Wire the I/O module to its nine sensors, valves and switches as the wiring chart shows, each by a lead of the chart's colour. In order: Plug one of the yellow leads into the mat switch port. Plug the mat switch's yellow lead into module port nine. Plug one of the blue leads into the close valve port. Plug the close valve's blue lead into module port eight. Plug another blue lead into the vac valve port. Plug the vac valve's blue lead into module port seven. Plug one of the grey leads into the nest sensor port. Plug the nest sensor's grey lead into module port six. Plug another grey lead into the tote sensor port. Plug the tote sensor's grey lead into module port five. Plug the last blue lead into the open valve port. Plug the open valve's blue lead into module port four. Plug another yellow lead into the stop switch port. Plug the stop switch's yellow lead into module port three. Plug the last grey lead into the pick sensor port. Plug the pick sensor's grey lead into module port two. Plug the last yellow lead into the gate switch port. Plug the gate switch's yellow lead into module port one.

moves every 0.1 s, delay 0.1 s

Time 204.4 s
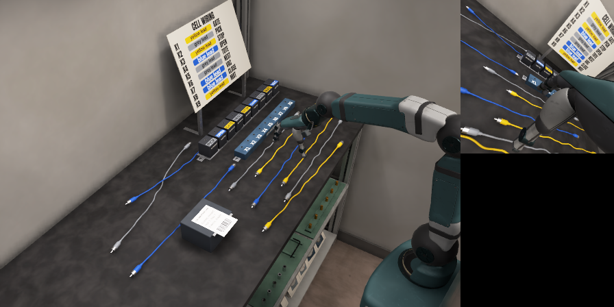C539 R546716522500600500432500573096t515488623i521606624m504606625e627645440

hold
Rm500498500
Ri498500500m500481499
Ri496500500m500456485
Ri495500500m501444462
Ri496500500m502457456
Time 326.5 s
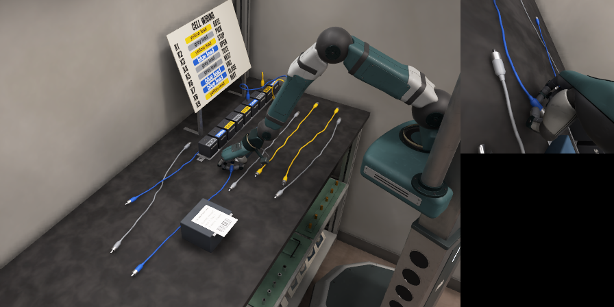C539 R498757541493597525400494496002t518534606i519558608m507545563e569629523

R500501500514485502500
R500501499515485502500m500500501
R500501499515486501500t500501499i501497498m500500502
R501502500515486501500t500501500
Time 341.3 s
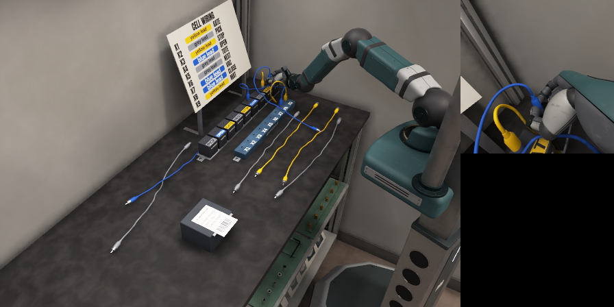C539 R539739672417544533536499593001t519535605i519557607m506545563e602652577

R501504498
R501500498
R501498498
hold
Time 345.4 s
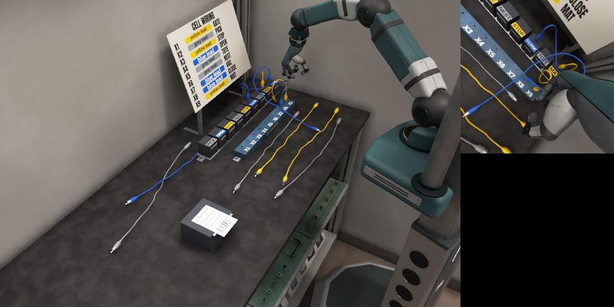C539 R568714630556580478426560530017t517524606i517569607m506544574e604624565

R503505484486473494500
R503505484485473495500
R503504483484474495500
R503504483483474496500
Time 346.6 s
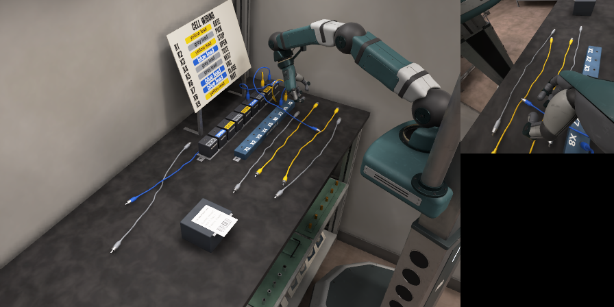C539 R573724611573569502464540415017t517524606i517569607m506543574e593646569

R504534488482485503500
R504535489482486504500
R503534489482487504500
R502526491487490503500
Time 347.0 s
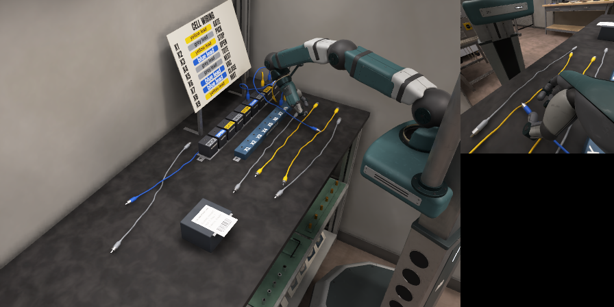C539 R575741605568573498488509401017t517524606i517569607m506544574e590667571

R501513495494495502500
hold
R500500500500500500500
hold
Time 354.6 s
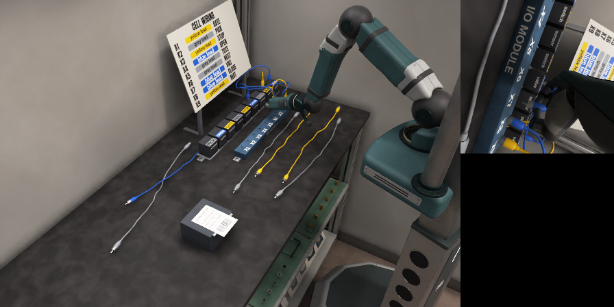C539 R545739624498545589400500498001t514535606i519557607m507545562e592627559

R497506501
R494511501
R496512501
R499509500500500500500
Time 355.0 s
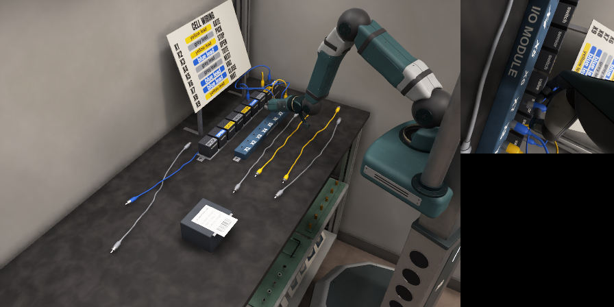C539 R543743624498546589400500497001t514535606i519557607m507545562e591631560

hold
Rt502507497i501492495
R501502500t503509496i502490494m500500501
R502502500t503511495i502488493
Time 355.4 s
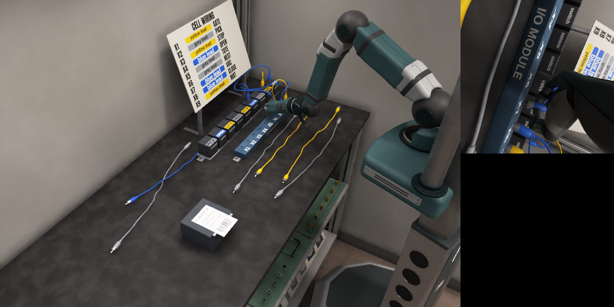C539 R543743624498545589400500497001t513535606i519557607m507545562e591632561

R503502500t503513494i503487492
R504502499t503514493i501486491
Rt503515491i502484489
hold
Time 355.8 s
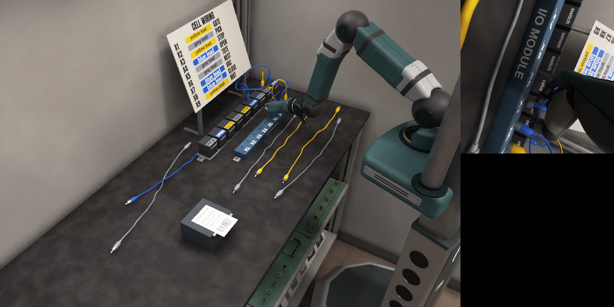C539 R544743624498545589400500498001t514536606i519558608m506545563e591632561

Rt503515492
hold
hold
R503502500
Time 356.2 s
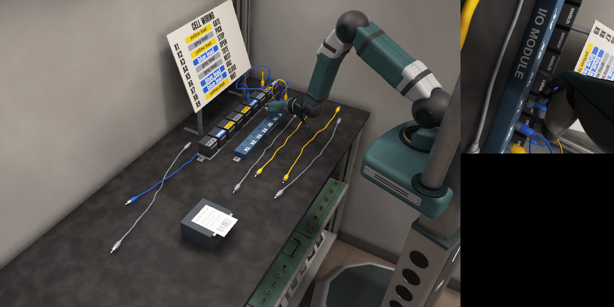C539 R544743624498545589400500498001t514536605i519558607m506545563e591632561

R504502499
R504505499500500500500
R503509499
R503512499
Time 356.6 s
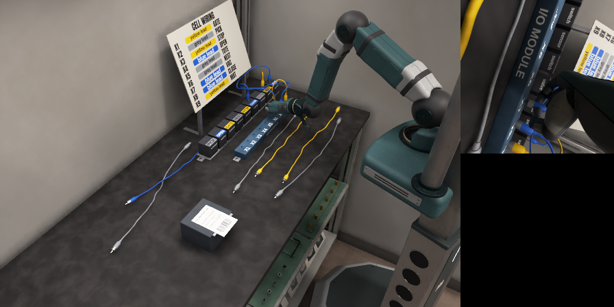C539 R545744624498545589400499498000t514536605i518558608m506545563e591633561

R502514499499500499500
R502512499t503513493i504482488
Rt507515492i503484490
R502503499
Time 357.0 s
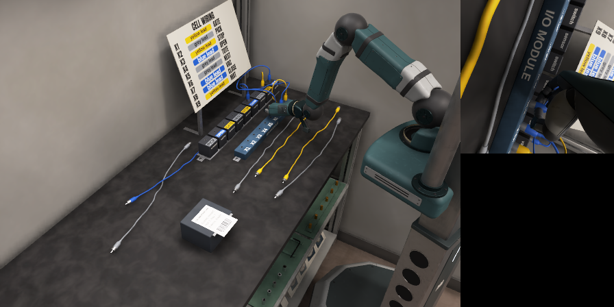C539 R545746624498545589400498498000t512536605i518558607m506545563e590634562

R502500499
R502500499
R502500499
hold
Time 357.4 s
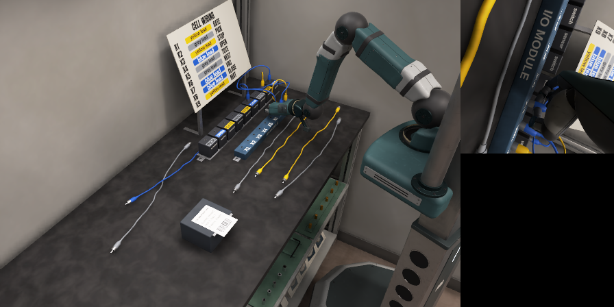C539 R545745624498545589400499498000t515536605i519559608m506545563e591633561

R502501500
Rt503511494i501487492
Rt501504498i500495498
Rt500499500i500501500
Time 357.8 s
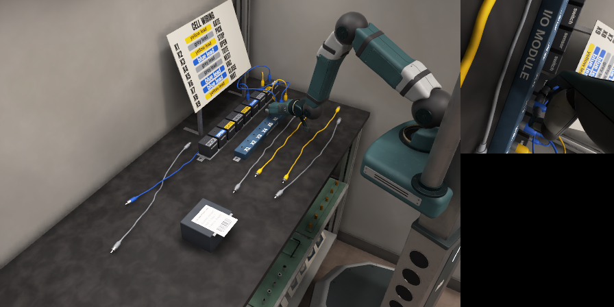C539 R545745624498545589400499498001t515536605i520559608m506545563e591633562

Rt500496502i500503500
Rt500495502i500505500
Rt500490501i498510499m500499505
Rt501491501i497510499m500500506
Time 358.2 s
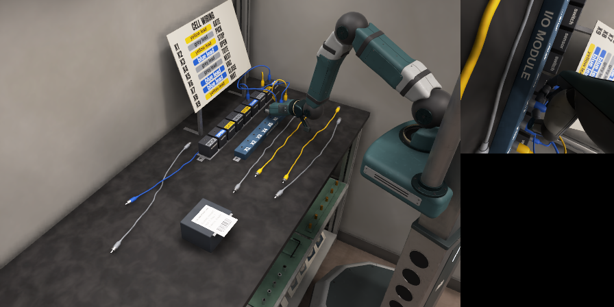C539 R545746624498546589400500498007t515532607i519563608m506545563e591633562

Rt502494500i498505499m500500506
Rm500500506
Rt501500499m500499505
R500499498i500499500m500499504
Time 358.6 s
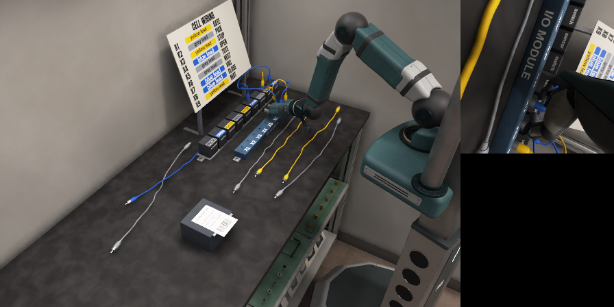C539 R545746624498545589400500498017t517525607i517570607m506544572e591633562

R499494487500498500500
R499487475500496500500
R500477465500495500500
R500466462500495500500
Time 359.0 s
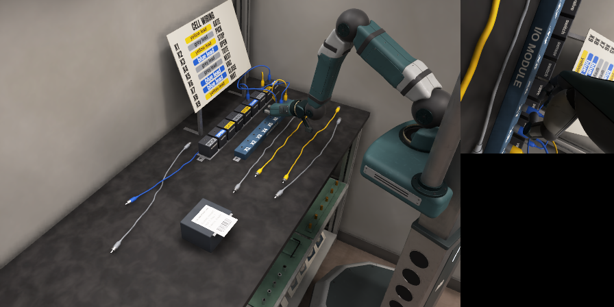C539 R545740614494545589400500494016t517525606i517569607m506543574e590626557

R499457460497496502500
R496451460493497504500
R491448461487499507500
R486451461481502510500
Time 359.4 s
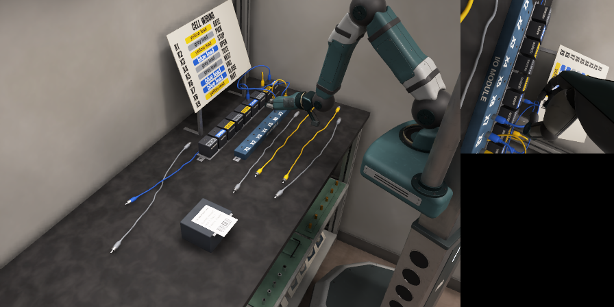C539 R544723599488551585401495489016t517525606i517569607m506543574e595612546

R482463459476504512500
R479478457472505512500
R477493456471507512500
R476502455470507511500
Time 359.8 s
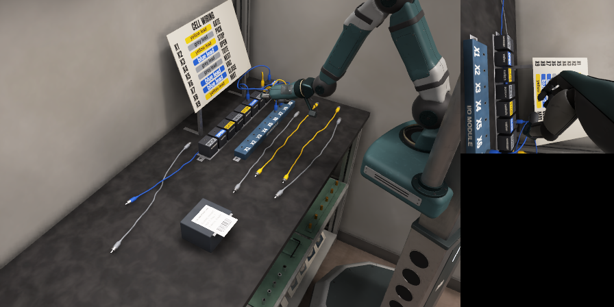C539 R535711578481579559404474504016t517525606i517569607m506543574e605595528

R476506454470508510500
R477507454471509509500
R477507453471509508500
R476508453471510506500
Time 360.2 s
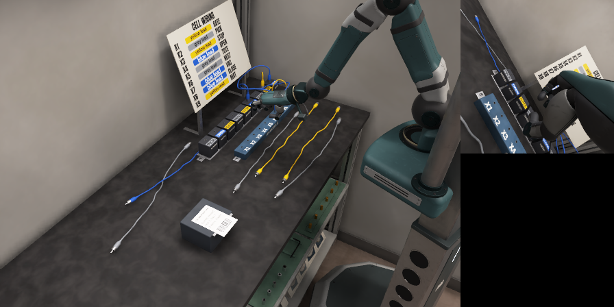C539 R525714558475594524410469529016t517525606i517569607m506543574e603595522

R476510452470511505500
R477513453471512504500
R479520457475511503500
R482528463479509502500
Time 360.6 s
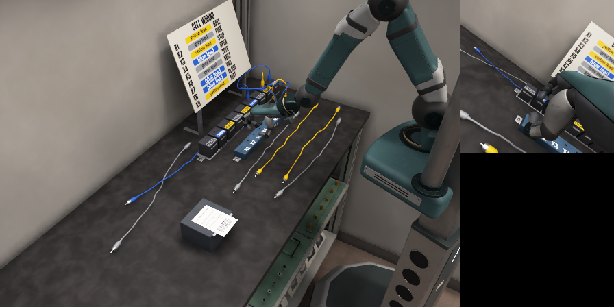C539 R517719540472596492417480552016t517525606i517569607m506543574e598597519

R486532471484508501500
R490533478488506500500
R493533483490505500500
R493533485492504500500
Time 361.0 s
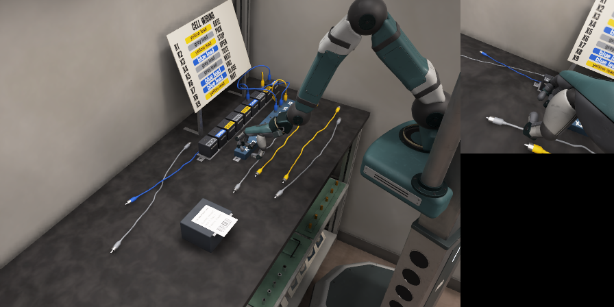C539 R511734527469591473424493565016t517525606i517569607m506543574e583608517

R493533486492504500500
R494531487493504500500
R497519492
R499506498499501500500
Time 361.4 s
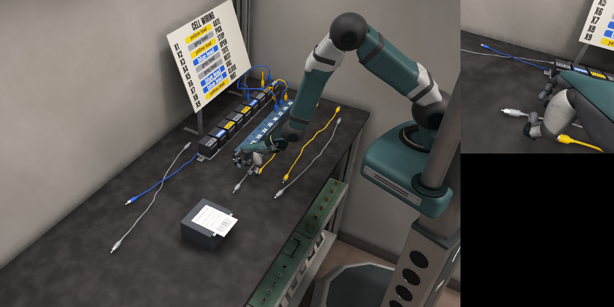C539 R508746522468588466427500569016t517525606i517569607m506543574e575618517

hold
hold
R501500500500500500500
hold
R496504495500499500500
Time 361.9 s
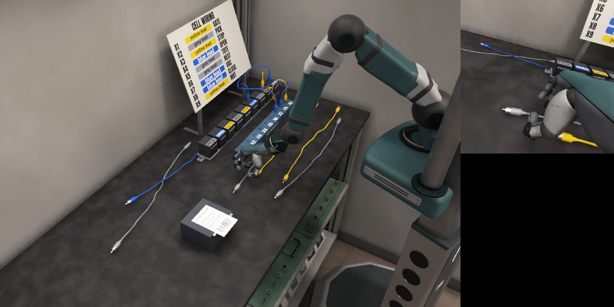C539 R509746522468588466427500569016t517525606i517569607m506543574e575618517

R489510487500497500500
R487516483500496500500
R488518484500496500500
R492518489
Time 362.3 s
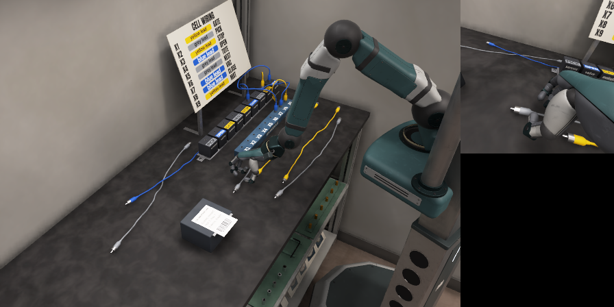C539 R504751516469588465425500566016t517525606i517569607m506543574e570623514

R495518494
R498514497500499501500
hold
hold
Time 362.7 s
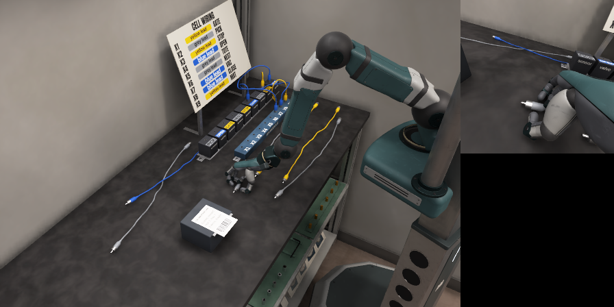C539 R502757514469588464423500564016t517525605i517569607m506543574e567628513

Rt500499501m500500501
hold
hold
Rt500498502i500500501m499500501
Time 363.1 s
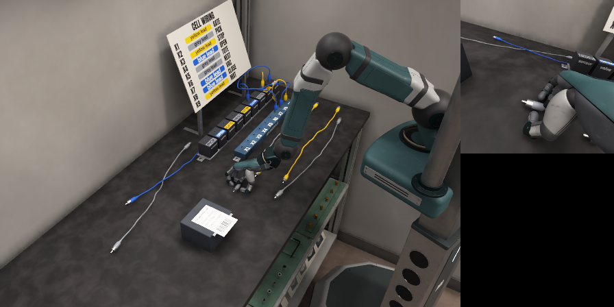C539 R502757514469588464423500564016t517526606i517569607m506543574e567628513

Rt500504501i500495501
hold
Ri500495500
Rt500503500i501495500m501500500
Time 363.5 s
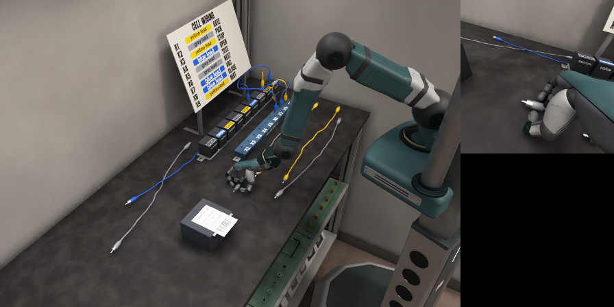C539 R502757514469588464423499564011t518528606i517566608m506543574e567628513

Ri501495500
Rt500497500i501495500
R500502500t499496500i500495500
Ri500495500
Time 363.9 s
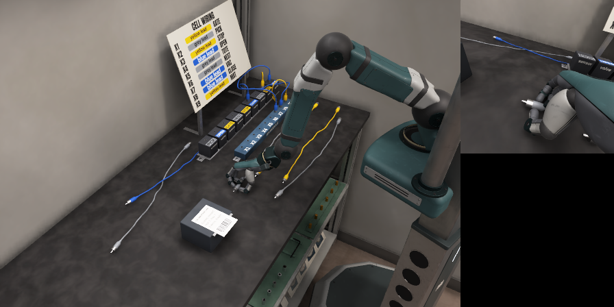C539 R502757514469588464423499564007t518529606i518560608m507543574e567628513

Ri500495500
R501502500500500499500t500502500i501498499
Rt500509497i501493495m500500498
Rt501515494i503488492m500500497
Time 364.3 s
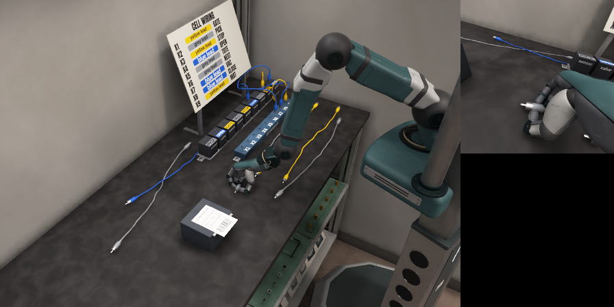C539 R502757514470588464423500564007t518528606i519556607m507543574e567628513

R501497500t501516493i503487491m500500497
R500490500t501514494i503485492m500500497
R500480500m500500497
R501471500t500509496i502489495m500500497
